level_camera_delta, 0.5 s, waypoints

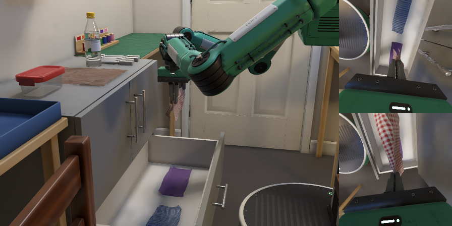R 53 408 1555, 0 100 0, -97 0 23, 3. L 15 411 1364, 1 100 0, -98 1 22, 4. Base. Camera 1127, 0 32 95, 100 0 0

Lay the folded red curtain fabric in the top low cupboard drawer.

R500600500500500500501 L500599500500500500496 B500500500
